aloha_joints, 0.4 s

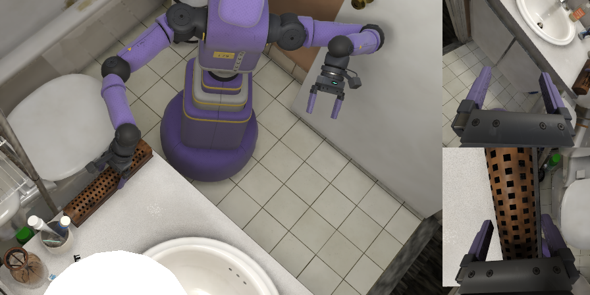R joints 87 53 -66 76 -124 88 60, 503 -333 51, 34 -27 -90, -64 -76 -1, 68. L joints 43 91 14 135 90 -75 -121, 353 234 252, 83 -17 -54, 0 -95 30, 68. Torso joints 221. Camera 1037 -174 1589, -38 9 -92, -2 99 11
[0.750, 1.585, 0.237, 2.353, 1.569, -1.309, -2.110, 1.00, 1.516, 0.919, -1.144, 1.335, -2.157, 1.529, 1.039, 1.00, 0.221]

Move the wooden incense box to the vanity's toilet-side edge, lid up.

[0.749, 1.586, 0.237, 2.352, 1.569, -1.309, -2.110, 1.00, 1.602, 0.980, -1.114, 1.574, -2.170, 1.697, 1.142, 1.00, 0.221]
